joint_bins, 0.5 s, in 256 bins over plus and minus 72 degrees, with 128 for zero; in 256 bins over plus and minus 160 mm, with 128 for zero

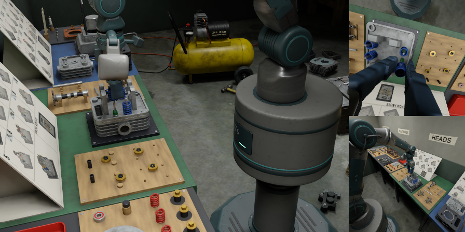R joints -8 22 97 1 60 12, 565 78 130, 1 1 -100, 7 100 1, 23. Torso joints 53. Base. Camera 668 1071 635, -22 -83 -51, -96 27 -4

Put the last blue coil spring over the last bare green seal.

128 132 133 129 119 127 49 128 128 128 128
